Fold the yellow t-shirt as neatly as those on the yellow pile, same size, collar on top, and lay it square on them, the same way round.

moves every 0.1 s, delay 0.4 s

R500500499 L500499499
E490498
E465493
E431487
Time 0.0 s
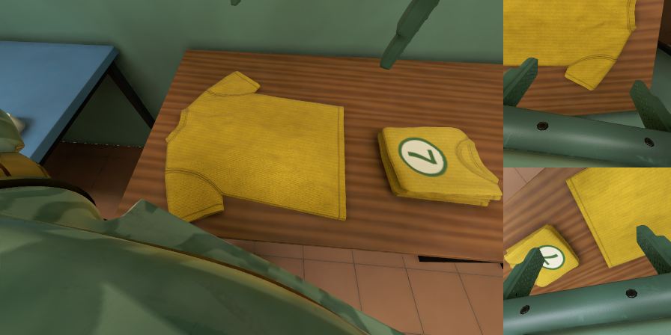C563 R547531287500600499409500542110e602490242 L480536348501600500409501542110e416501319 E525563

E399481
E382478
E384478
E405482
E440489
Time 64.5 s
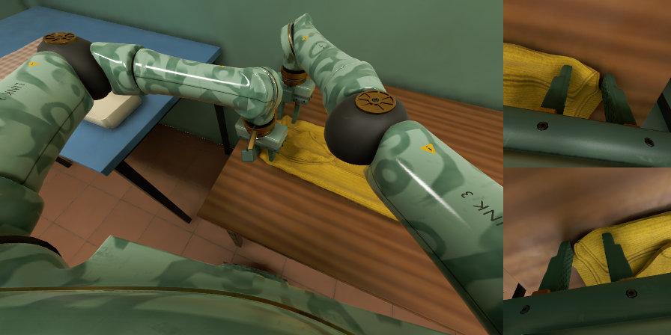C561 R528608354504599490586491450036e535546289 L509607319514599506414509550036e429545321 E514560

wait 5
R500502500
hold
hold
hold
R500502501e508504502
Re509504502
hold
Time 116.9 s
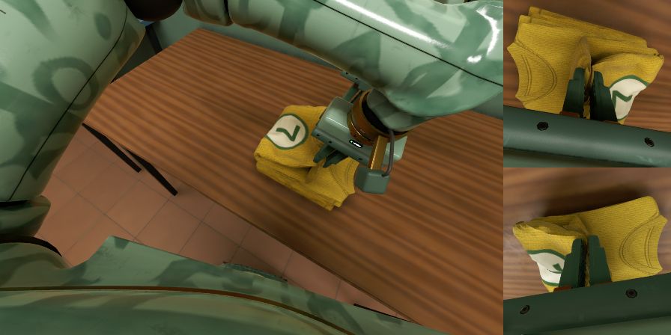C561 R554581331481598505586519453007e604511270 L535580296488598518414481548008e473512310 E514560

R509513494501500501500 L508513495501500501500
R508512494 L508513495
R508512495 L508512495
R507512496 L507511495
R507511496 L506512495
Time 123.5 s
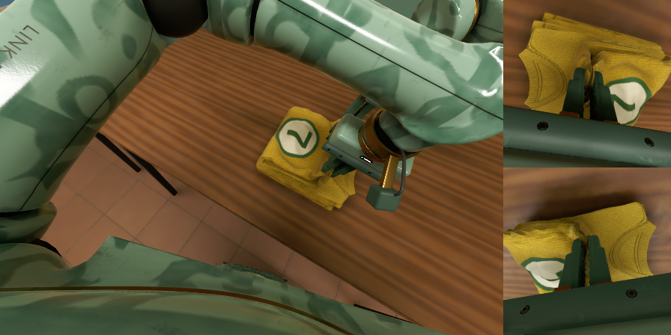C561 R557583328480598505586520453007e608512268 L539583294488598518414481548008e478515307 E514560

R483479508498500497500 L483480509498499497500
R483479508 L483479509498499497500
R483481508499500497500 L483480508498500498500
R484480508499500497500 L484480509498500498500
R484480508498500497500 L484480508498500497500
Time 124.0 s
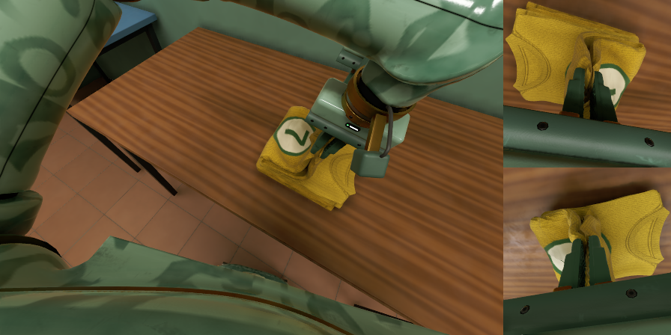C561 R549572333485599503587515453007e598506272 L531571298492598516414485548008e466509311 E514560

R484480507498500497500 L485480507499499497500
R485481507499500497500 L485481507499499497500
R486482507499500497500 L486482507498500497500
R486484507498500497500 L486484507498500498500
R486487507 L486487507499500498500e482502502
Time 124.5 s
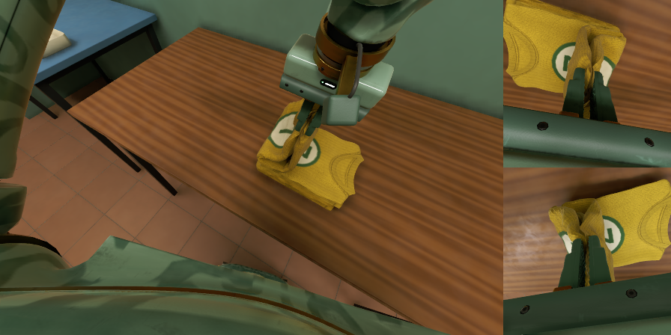C561 R540562338490599500587509452007e585501277 L522561303498599513413492548008e453505313 E514560

R486490506499499498500 L487489507499500498500e483503502
R487492506 L487492507
R487493506500500498500 L487494506499499499500
R489495506 L489496505
R491497505500500499500 L491496504500500499500
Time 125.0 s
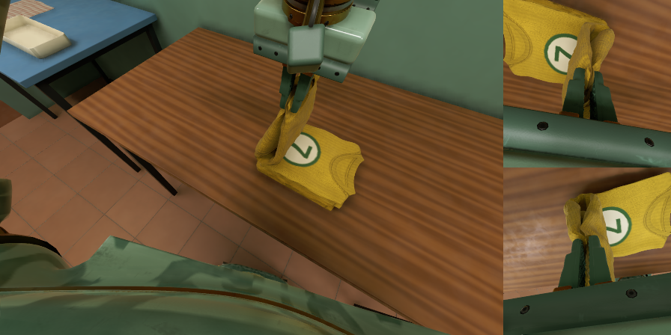C561 R533553342495600497587503452007e572499280 L515552307503599510413497548008e442503313 E514560

R495498502 L494497502
R498499500
hold
hold
hold
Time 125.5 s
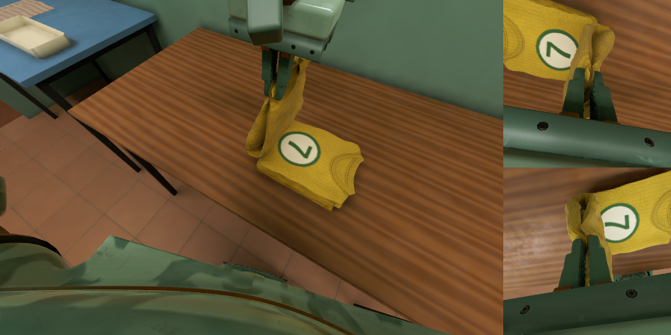C561 R527551345497600496588500452007e561500283 L509550311505599509412500548008e434503314 E514560

hold
hold
hold
hold
hold
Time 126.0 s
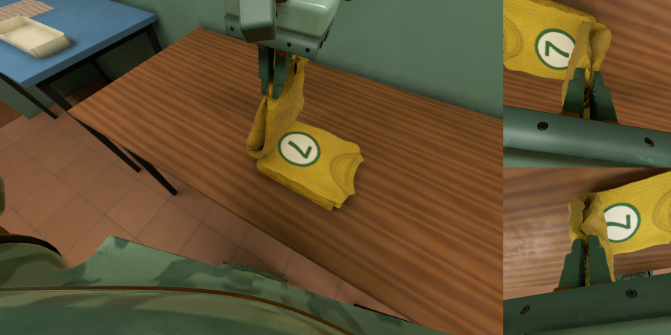C561 R526551346497600496588500452007e560501283 L508550311505599509412500548008e434503314 E514560

hold
hold
hold
hold
hold
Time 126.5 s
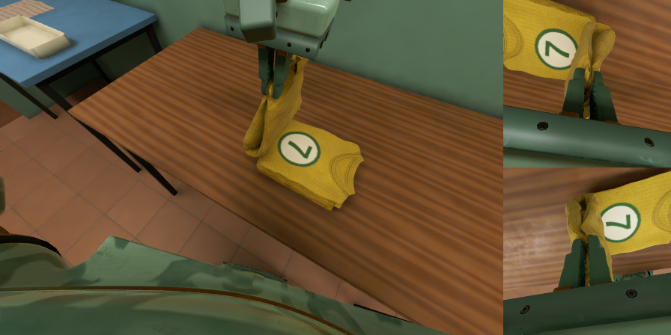C561 R526551346497600496588500452007e560501283 L508550311505599509412500548008e434503314 E514560

hold
hold
hold
hold
hold
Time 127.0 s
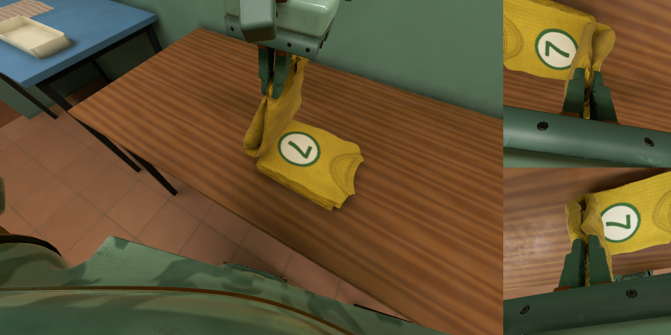C561 R526551346497600496588500452007e560501283 L508550311505599509412500548008e434503314 E514560

hold
hold
hold
hold
R498502500 L499503501
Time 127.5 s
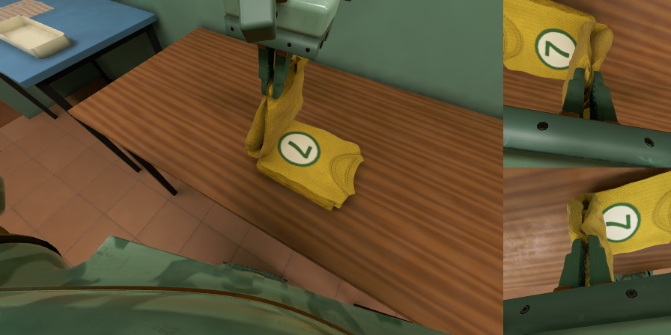C561 R526551346497600496588500452007e560501283 L508550311505599509412500548008e434503314 E514560

R497505501 L497506501
R497508501 L497508501
R498508501500500501500 L498508501
R499509500 L499509500500500501500
R500509500500501502500 L499509499
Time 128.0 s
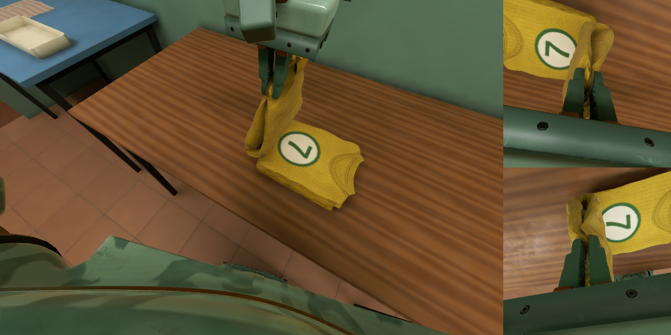C561 R526551346497600496588500452007e560501283 L508550311505599509412500548008e434504314 E514560

R502509498 L502509498501500502500
R505509497501500502500 L505509497502500502500
R509509495502500502500 L508509495502500502500
R511509493502500503500 L510509493501500502500
R511509493 L511509493501499502500
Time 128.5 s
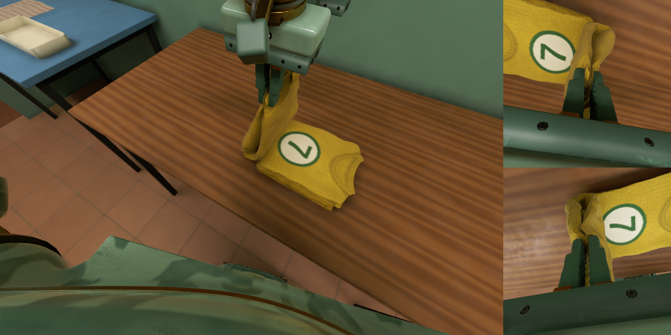C561 R525556346496600496587502451007e561503284 L507555311504600509413499548008e433506315 E514560

R511509493501500502500 L512509493501500502500
R511508493502500503500 L512509493502500502500
R512508493502500503500 L512508493502500502500
R513508492501500503500 L513508492502500503500
R514508492501500502500 L513508492
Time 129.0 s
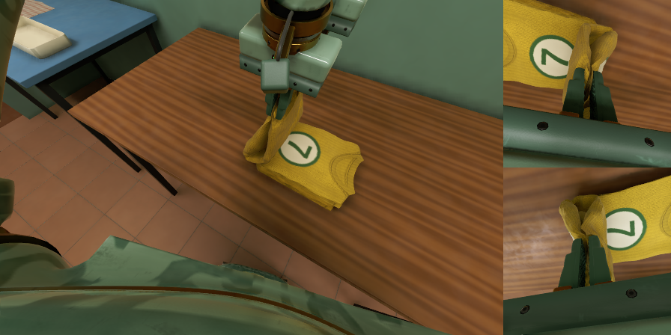C561 R529561344492600498587506451007e571503283 L510560310500599512413494548008e440507315 E514560

R514508492501500502500 L514508492501499502500e521505499
R514508492501499502500 L514509492501499502500e522505498
R514509492501500502500 L514509492501500502500
R514509492501500502500 L513509492501500502500
R513510491501500502500 L513510491502500501500
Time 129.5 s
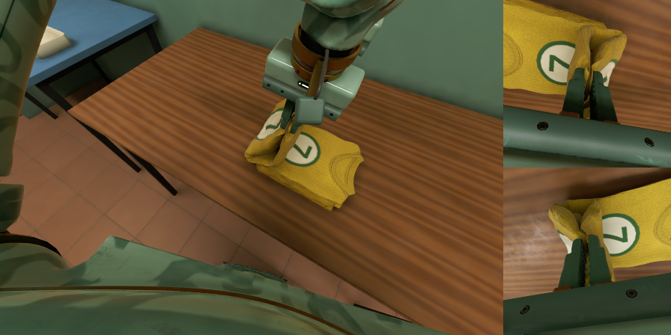C561 R535566341487599500587511451007e583505280 L517565306495599515413489548008e450506315 E514560

R514510492 L514510492502500501500
R514511492501500501500 L514510492501500501500
R513511492501500502500 L513511492501500502500
R513511492501500502500 L513511492
R513511492 L513511492501500501500
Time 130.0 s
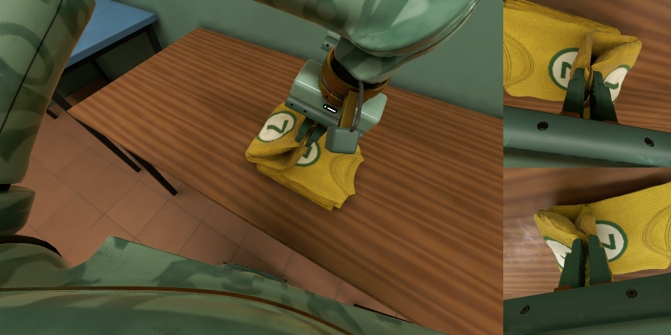C561 R542570336483599502586516452007e594507276 L524569302491598516413484548008e461508313 E514560

R512511493501500501500 L512512492501500501500
R512511493e511504493 L512512493
R512512493501500501500e511503492 L512512493500500501500
R511512493 L511512493501500501500
R510512493501499501500 L510512493
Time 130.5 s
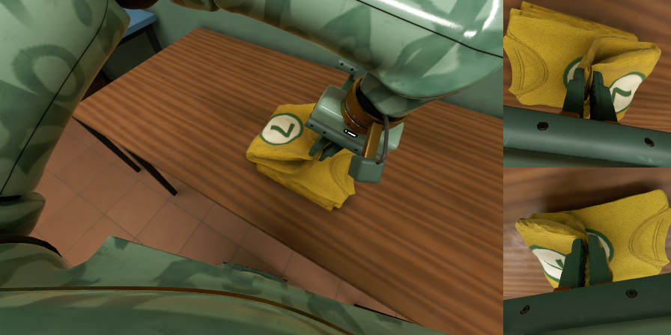C561 R550577332481598504586519452007e602510272 L532576297489598518414481548008e470511310 E514560

R511512494 L510512493501500501500
R510512494500500501500 L510511494e513513496
R510512494 L509511495e512512496
R508511495 L508511495
R507511495 L507511495
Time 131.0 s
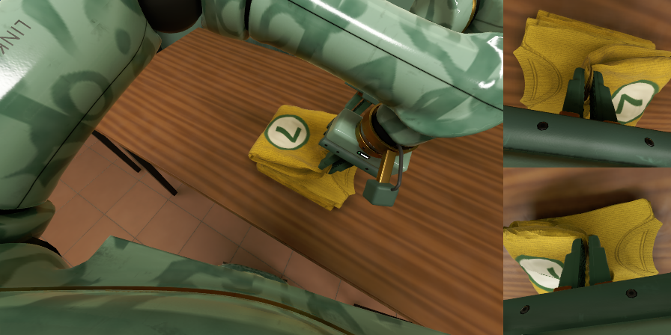C561 R556584329479598506585521452007e608513268 L538583294487597519414479547008e479515307 E514560

R507511495 L507511495
R507510496 L507511496
R506510496 L506510496
R506509496 L505509496
R505508497 L505508496
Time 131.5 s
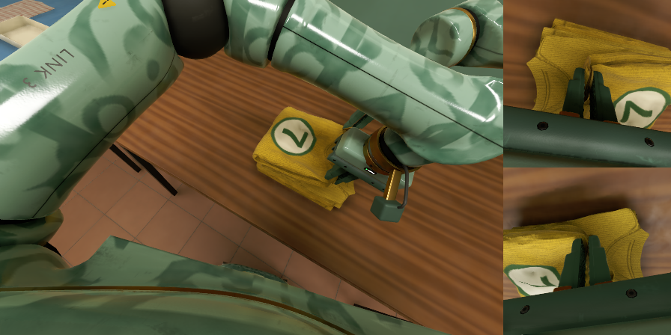C561 R561591326478597505585522452007e612516265 L543589291486597519415478547008e484520305 E514560

R505507497500500499500 L505507497500499499500
R504507497 L504507497
R503506498500500499500 L503506498500500499500
L502503498
hold
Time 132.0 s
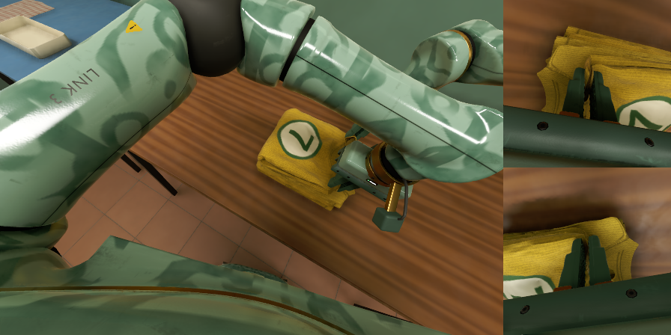C561 R564595324478597505585522452007e614519264 L546594290486597519415478548008e488524303 E514560

hold
hold
R500500499
hold
hold
